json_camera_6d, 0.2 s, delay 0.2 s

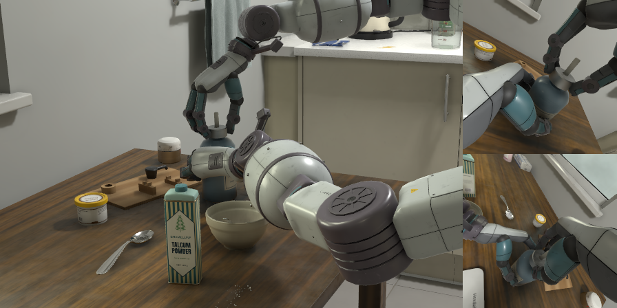R -31 -59 1677, 4 96 28, -93 13 -33, 37, tips 21 30 153, 33 88 154, 8 87 154. L -29 36 1702, 11 22 97, 99 -1 -11, 72, tips 22 -12 153, 30 -104 155, 6 -106 155. Base. Camera 585, -3 -96 -28
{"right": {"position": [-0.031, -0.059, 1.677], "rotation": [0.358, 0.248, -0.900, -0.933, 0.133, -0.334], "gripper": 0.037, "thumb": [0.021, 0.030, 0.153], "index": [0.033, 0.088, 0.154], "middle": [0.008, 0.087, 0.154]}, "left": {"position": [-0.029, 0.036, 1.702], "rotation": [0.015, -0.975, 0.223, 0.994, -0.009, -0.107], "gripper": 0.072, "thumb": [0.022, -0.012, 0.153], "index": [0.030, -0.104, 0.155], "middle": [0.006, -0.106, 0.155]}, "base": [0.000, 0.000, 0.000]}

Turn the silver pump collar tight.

{"right": {"position": [-0.030, -0.059, 1.678], "rotation": [-0.129, 0.288, -0.949, -0.991, 0.001, 0.135], "gripper": 0.022, "thumb": [0.024, 0.058, 0.145], "index": [0.032, 0.072, 0.150], "middle": [0.008, 0.075, 0.150]}, "left": {"position": [-0.029, 0.036, 1.701], "rotation": [0.015, -0.975, 0.223, 0.994, -0.009, -0.106], "gripper": 0.057, "thumb": [0.023, -0.044, 0.149], "index": [0.028, -0.085, 0.153], "middle": [0.006, -0.094, 0.152]}, "base": [0.000, 0.000, 0.000]}
